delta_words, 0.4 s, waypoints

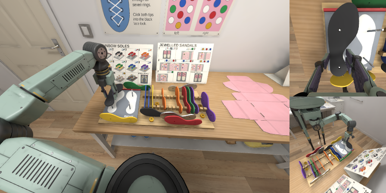R -200 395 408, 0 100 0, 100 0 -6, 46. Base. Head 3 45. Camera 497, 0 71 71, 100 0 0

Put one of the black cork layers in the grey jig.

R down 15 tipaway 0 close 9 B500500500
